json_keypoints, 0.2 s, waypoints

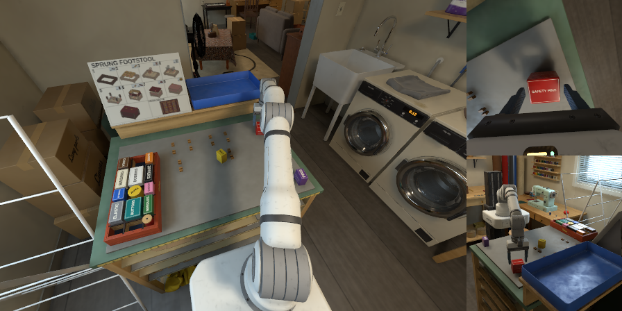R 756 -283 75, 1 0 -100, -31 -95 0, 79. Base. Camera 0 126 715, 65 -20 -73, -30 -95 0
{"arm": {"points": [755.3, -282.8, 195.2, 772.0, -235.9, 75.2, 740.9, -330.1, 75.1]}, "base": [0.0, 0.0, 0.000]}

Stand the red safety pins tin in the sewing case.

{"arm": {"points": [755.5, -282.8, 194.7, 769.4, -244.5, 74.8, 744.0, -321.6, 74.7]}, "base": [0.2, 0.0, 0.000]}
